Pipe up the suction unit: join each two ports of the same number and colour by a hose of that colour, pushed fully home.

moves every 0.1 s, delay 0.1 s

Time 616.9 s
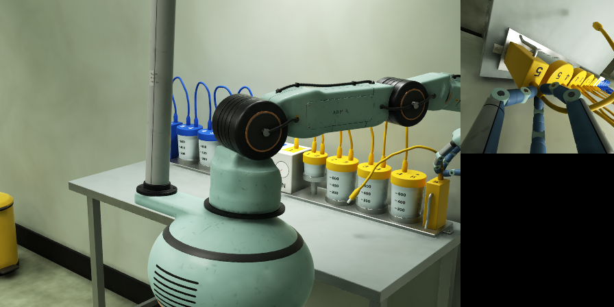C515 R643626666456582536444444561007t500492642i511508646m491509645e593568606

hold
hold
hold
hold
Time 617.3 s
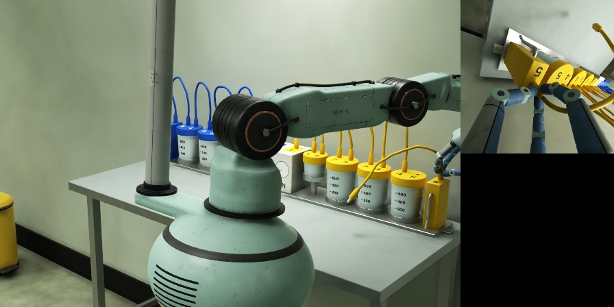C515 R643626666456582536444444561007t500492642i511508646m491509645e593568606

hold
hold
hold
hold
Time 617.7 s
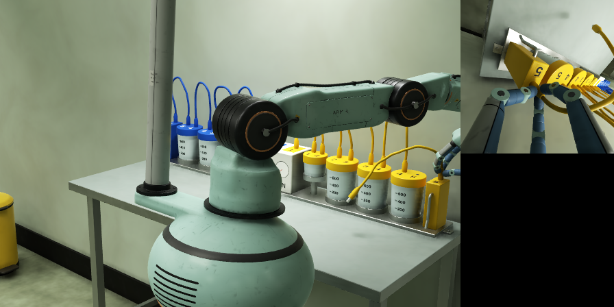C515 R643626666456582536444444561007t500492642i511508646m491509645e593568606

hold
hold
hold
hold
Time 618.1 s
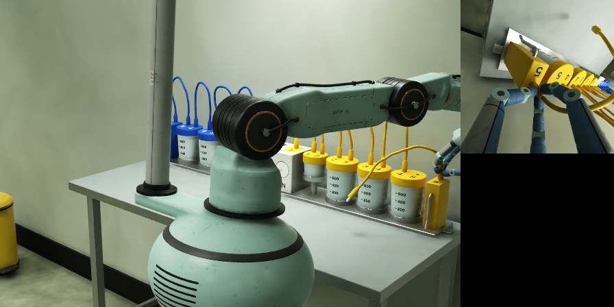C515 R643626666456582536444444561007t500492642i511508646m491509645e593568606

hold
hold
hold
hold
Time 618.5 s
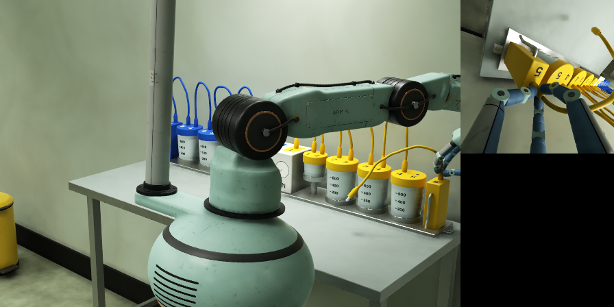C515 R643626666456582536444444561007t500492642i511508646m491509645e593568606

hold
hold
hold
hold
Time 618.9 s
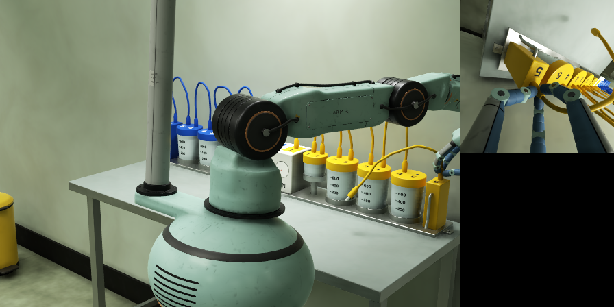C515 R643626666456582536444444561007t500492642i511508646m491509645e593568606

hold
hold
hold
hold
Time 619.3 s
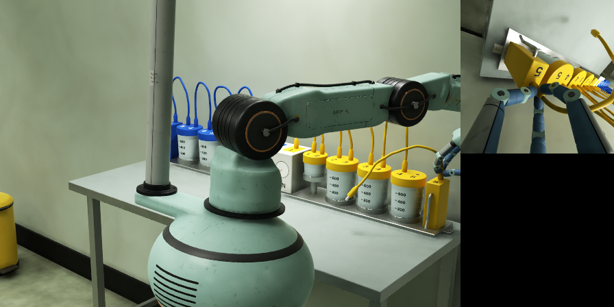C515 R643626666456582536444444561007t500492642i511508646m491509645e593568606

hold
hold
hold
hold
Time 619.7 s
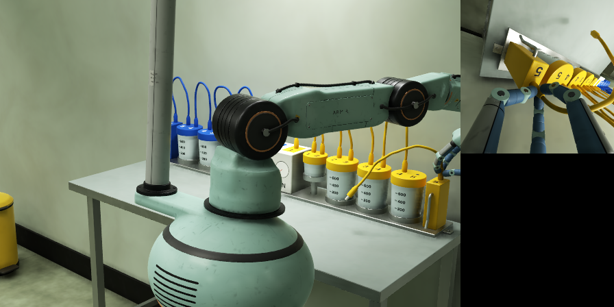C515 R643626666456582536444444561007t500492642i511508646m491509645e593568606

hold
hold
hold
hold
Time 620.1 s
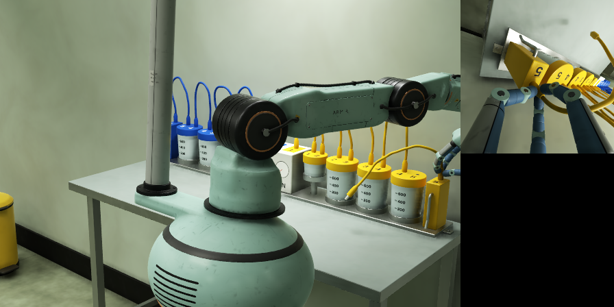C515 R643626666456582536444444561007t500492642i511508646m491509645e593568606

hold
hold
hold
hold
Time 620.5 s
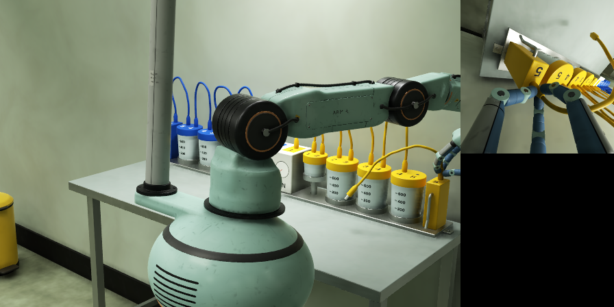C515 R643626666456582536444444561007t500492642i511508646m491509645e593568606

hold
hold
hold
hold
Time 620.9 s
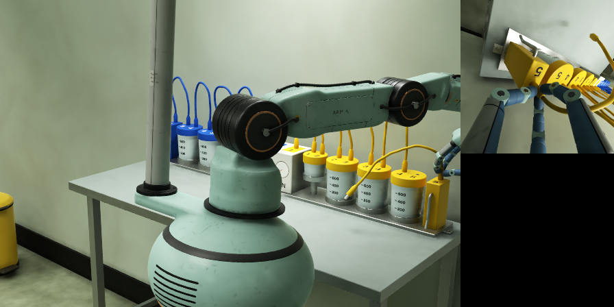C515 R643626666456582536444444561007t500492642i511508646m491509645e593568606

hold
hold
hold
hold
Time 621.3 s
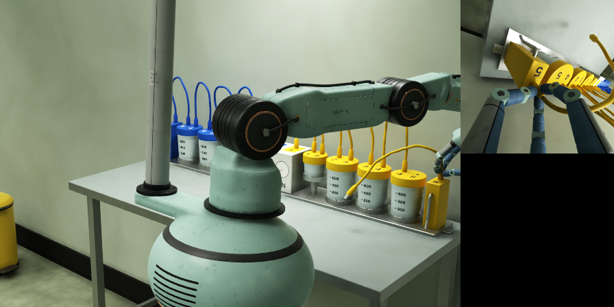C515 R643626666456582536444444561007t500492642i511508646m491509645e593568606

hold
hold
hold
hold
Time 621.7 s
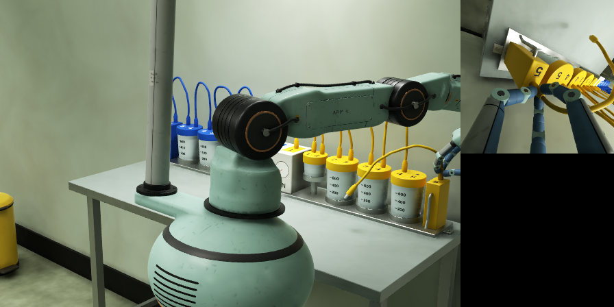C515 R643626666456582536444444561007t500492642i511508646m491509645e593568606

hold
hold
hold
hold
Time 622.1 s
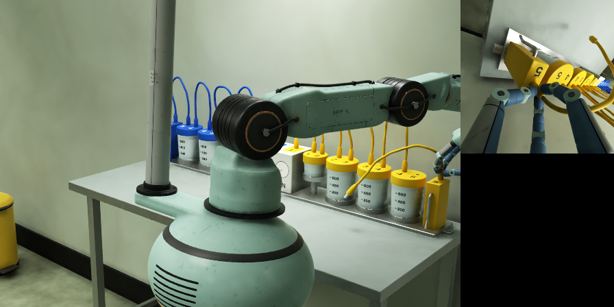C515 R643626666456582536444444561007t500492642i511508646m491509645e593568606

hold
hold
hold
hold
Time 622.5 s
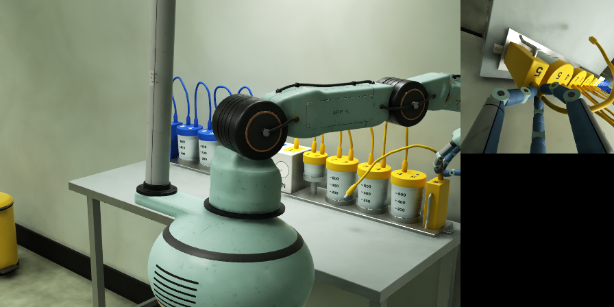C515 R643626666456582536444444561007t500492642i511508646m491509645e593568606

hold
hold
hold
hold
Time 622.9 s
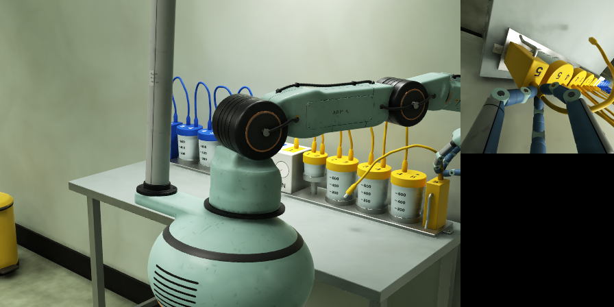C515 R643626666456582536444444561007t500492642i511508646m491509645e593568606

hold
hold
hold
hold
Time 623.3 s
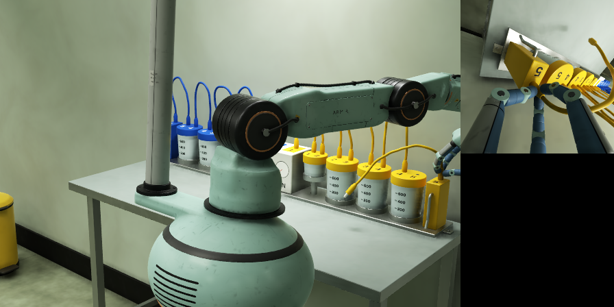C515 R643626666456582536444444561007t500492642i511508646m491509645e593568606

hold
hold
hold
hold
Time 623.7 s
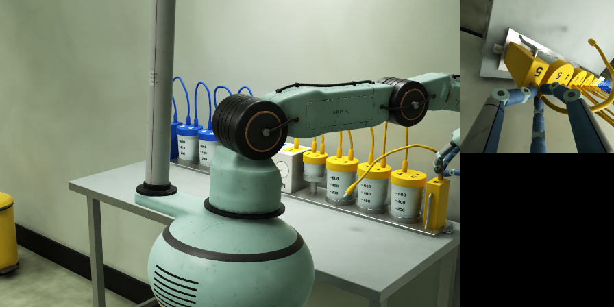C515 R643626666456582536444444561007t500492642i511508646m491509645e593568606

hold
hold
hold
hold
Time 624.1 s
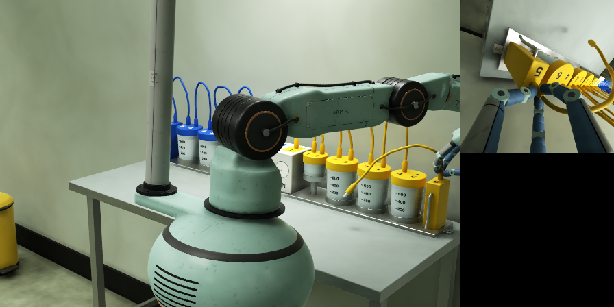C515 R643626666456582536444444561007t500492642i511508646m491509645e593568606

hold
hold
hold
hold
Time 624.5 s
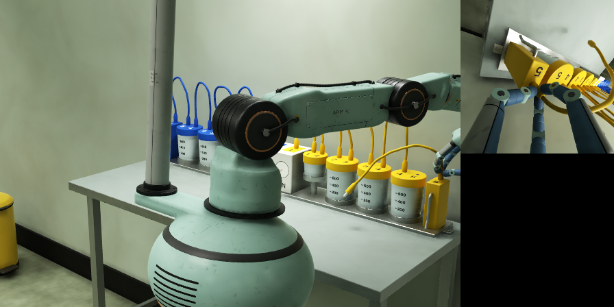C515 R643626666456582536444444561007t500492642i511508646m491509645e593568606

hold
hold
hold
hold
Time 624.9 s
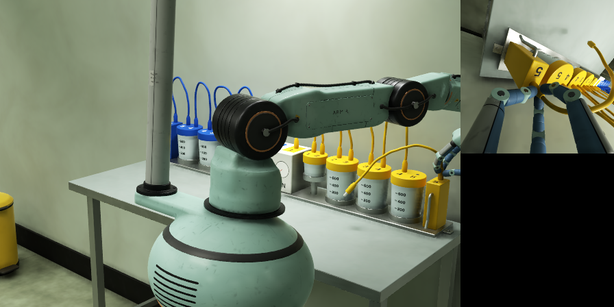C515 R643626666456582536444444561007t500492642i511508646m491509645e593568606

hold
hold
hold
R499506502t500524483i462477463m536476464
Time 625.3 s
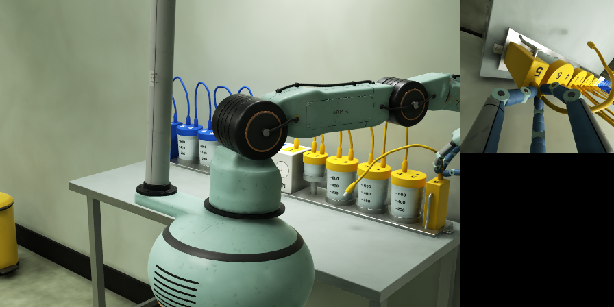C515 R643626666456582536444444561007t500492642i511508646m491509645e593568606

R499499502t500511494i481488488m518488488
R499498502t500500499i500501500m500501500
R499498501t500499499i502503500m498503500
R500492500500500499500t500498499i503504500m497504500
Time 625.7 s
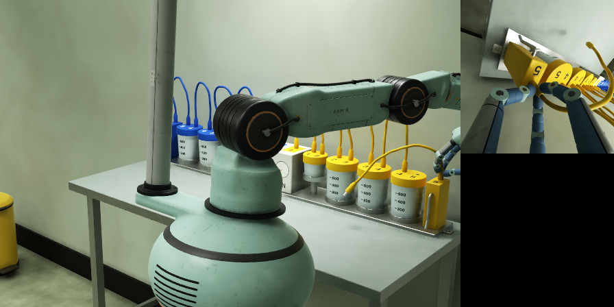C515 R643625667456582535445444562011t500488643i513507646m489508646e593566606

R501484500499500498500t500488501i511508500m488507500
R501474498497501496500t500483502i511506500
R499468496496501495500t500489503i508504500m490503501
R491459494495501493500i503501500
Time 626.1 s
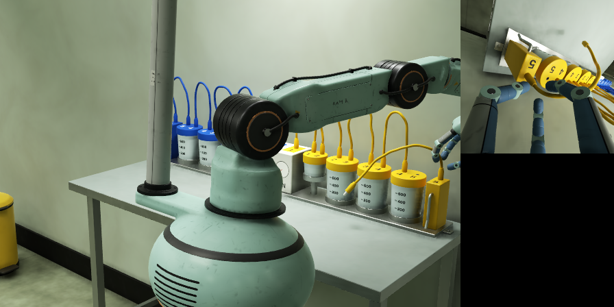C515 R643614666461586533442449564037t500473645i523514646m479514646e591552606

R481459492493502492500
R467470491491503490500t500500501
R454485491491502489500
R447496490491502489500
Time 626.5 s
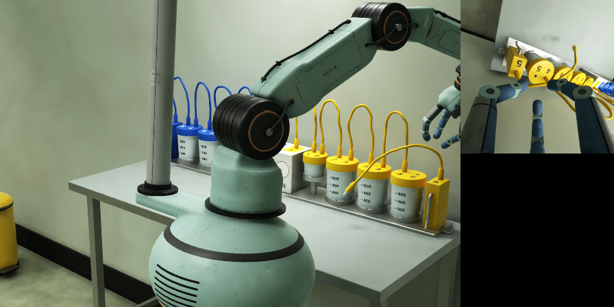C515 R631602663475594525439465571038t500473647i523514646m477514647e575519605

R445501490490502489500
R446508491490502490500
R447515492491502491500
R450522493492502492500
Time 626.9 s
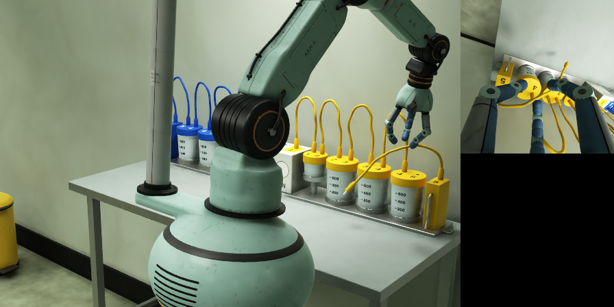C515 R608605659491599512438485577038t500473647i523514646m477514647e554500603

R454528494494501493500
R455532494494501494500
R457532495494502494500
R464527496496501495500
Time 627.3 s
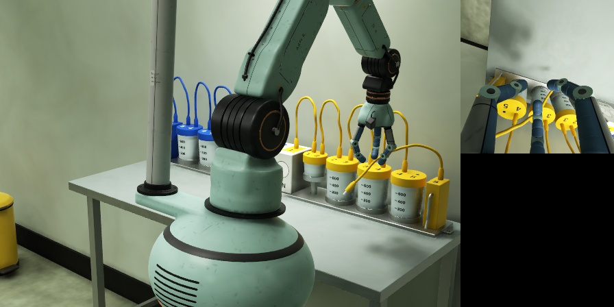C515 R588618657502600503439499579038t500473647i523514646m477514647e545496606

R474520497497501497500
R486511498498501498500
R495505499
hold
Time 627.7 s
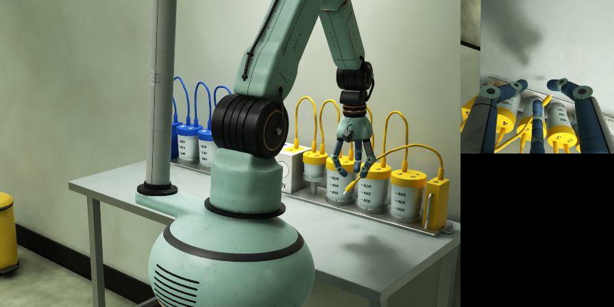C515 R581624656506600500440504580038t500473647i523514646m477514647e543497608

hold
hold
R501501503503497501500
R502503506507494502500
R504504507510491503500
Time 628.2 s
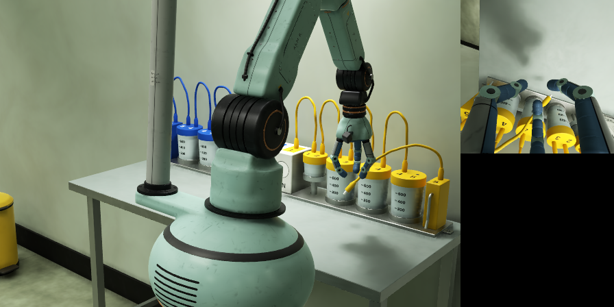C515 R581624657505600504437500578038t500473647i523514646m477514647e543497608

R505505508512490504500
R505505509513490504500
R505505509513490503500
R505505509513489503500
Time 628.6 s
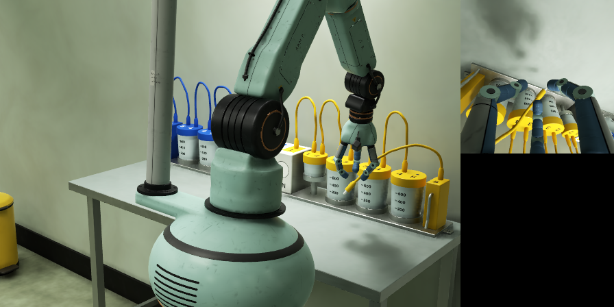C515 R583626661498598522427484566038t500473647i523514646m477514647e548498606

R505505510512490504500
R504509515509490507500
R503514520504491510500
R501520523500493510500
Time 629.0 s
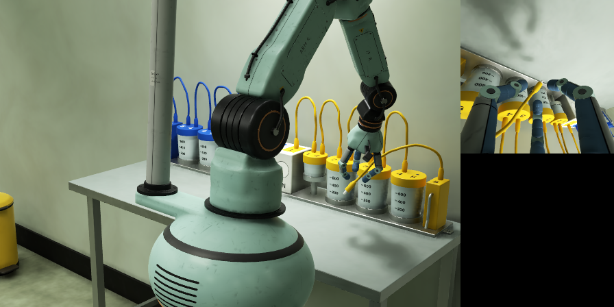C515 R585629667486593535420469551038t500473647i523514646m477514647e556504609

R500524522498495507500
R500521517499498504500
R500515510
R500508504500500500500
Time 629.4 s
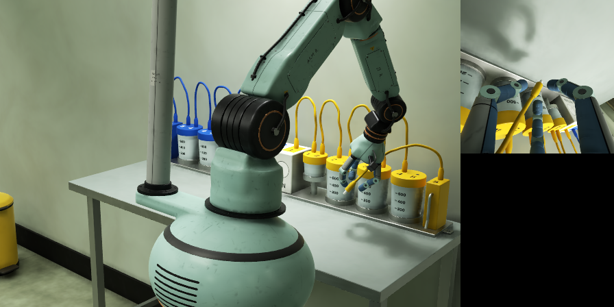C515 R585638675475591532421462547038t500473647i523514646m477514647e561514617

R500503501
hold
hold
R500500500
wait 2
R499500503500503498500t500512500i491494500m510493500
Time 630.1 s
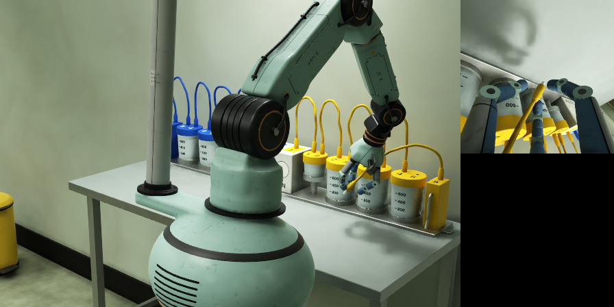C515 R585640676475592532420462547038t500473647i523514646m477514647e561515617

R499500505500506497500
Rt500513500i490494500m511493500
R500499502501502499500t500506500i496497500m506497500
R500500501500500500500t500504500i496497500m505497500
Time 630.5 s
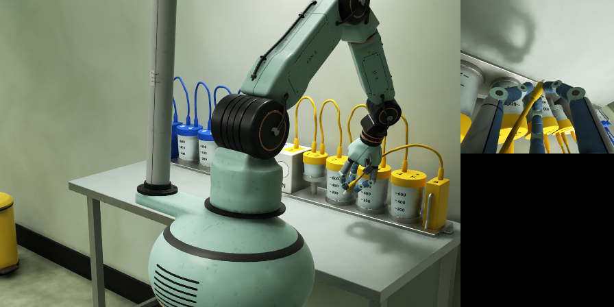C515 R585640677479592533422464551015t500486647i514508647m487508647e560514617

R500500500499499502500t500508496i491495495m510494494
R501501500498498505500t500521487i474485481m526485480
R502500501497497507500t500531477i464479466m536479465
R501500501497497506500t500527481i467481471m533481470
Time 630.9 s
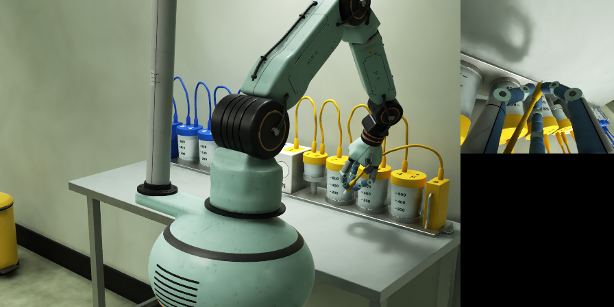C515 R585640678475592531423461551009t500489646i512507646m489506646e562516618

Rt500528479i465480468m535480467
Rt500530477i462479464m537478463
Rt500531476i461478461m538478460
Rt500532475i461477459m539477458
